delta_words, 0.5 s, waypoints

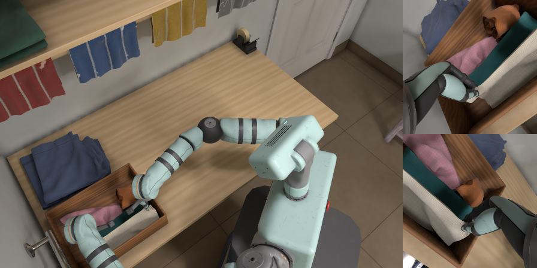R -184 1157 463, 22 93 -29, -56 36 75, 0, tips 11 32 105, 18 39 104, 4 44 107. L -337 1157 344, 22 93 -29, 56 -37 -74, 0, tips 12 -31 105, 18 -41 105, 3 -41 106. Base. Camera 2052, 1 83 56, 100 -2 0

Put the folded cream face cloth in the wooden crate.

R left 13 down 20 away 17 tipnear 4 tipright 3t507535480i497479488m501485491 L left 13 down 21 away 16 tipnear 4 tipright 3t505465480i496524487m502513492 B500500500
